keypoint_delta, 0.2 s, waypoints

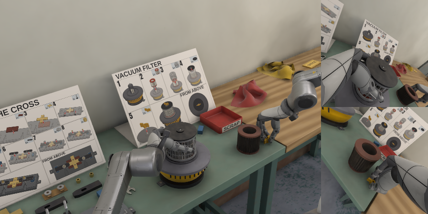R 368 798 1144, 0 100 0, -82 0 57, 7, tips 16 35 135, 26 57 136, 6 59 135, -12 54 131. L 27 673 977, 74 40 54, 58 0 -81, 97, tips 9 10 133, 25 -102 136, 7 -103 136, -11 -101 132. Base. Camera 1677, -2 49 87, 100 5 0

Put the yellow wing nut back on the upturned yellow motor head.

R500500500494501504506501496t501521493i497487495m500497499r500496499 L500506500491500512508500488t497481503i500509501m499510500r500502500 B500500500
